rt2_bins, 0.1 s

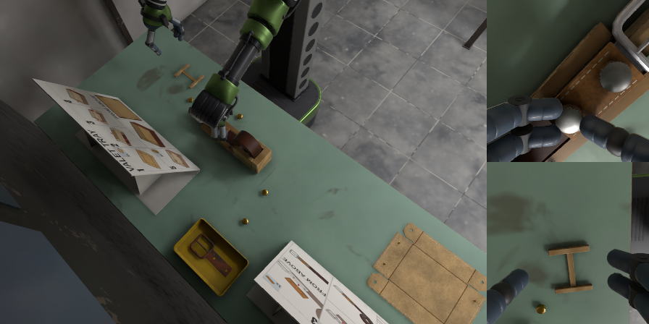R 427 -80 128, -2 0 -100, -100 -2 2, 69, tips 0 -43 145, 12 42 146, -12 42 146. L 503 243 34, 3 1 -100, -77 -64 -3, 13, tips 0 18 128, 12 -13 131, -12 -12 130. Base. Camera 757 660 903, -23 -31 -92, -70 71 -6

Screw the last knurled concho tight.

0 128 128 128 128 128 128 115 128 128 128 128 128 128 128 128 128 128 128 128 128 128 83 255 128 128 128 128 128 128 128 128 128 128 128 128
